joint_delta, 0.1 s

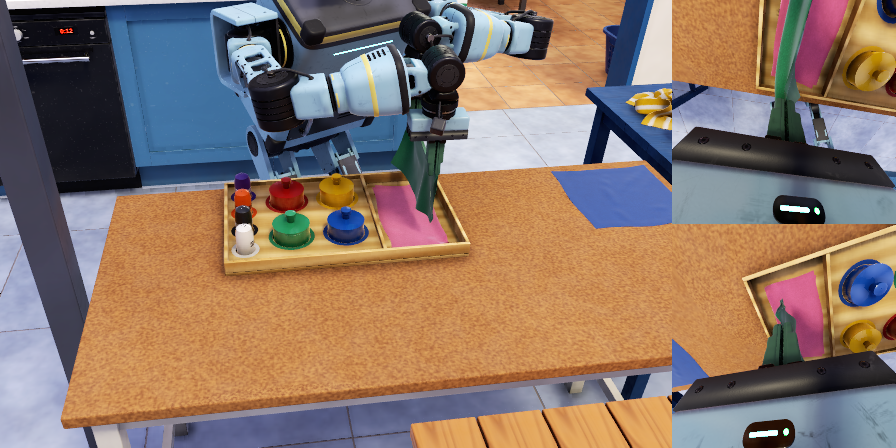R joints 123 22 -80 85 -88 101 -88, 551 -95 174, 0 0 -100, -48 -88 0, 2. L joints 123 13 -78 114 97 -100 72, 374 -2 175, 1 0 -100, -48 -88 0, 2. Torso joints 369. Base. Camera 1414 -898 838, -69 45 -57, 55 84 0

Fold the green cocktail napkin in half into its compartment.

R500504500503500500499501 L500496500498500500502501 B500500500
